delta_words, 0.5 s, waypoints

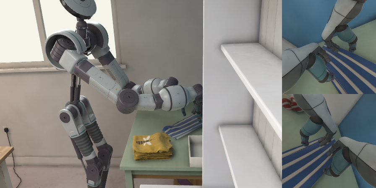R 344 842 1743, 4 100 2, 44 -4 90, 48, tips 21 24 153, 30 92 155, 6 92 155. L 276 840 1819, 2 100 3, -95 3 -30, 47, tips 22 -24 153, 30 -92 154, 6 -92 155. Base. Camera 1685, -2 35 94, 100 7 0

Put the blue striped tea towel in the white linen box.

R down 41 tipnear 1 ccw 1 tipleft 1 close 1t500500500i500500500m500500500 L right 1 down 42 near 1 tipnear 1 cw 1 tipleft 1 close 1t500500500i500500500m500500500 B500500500
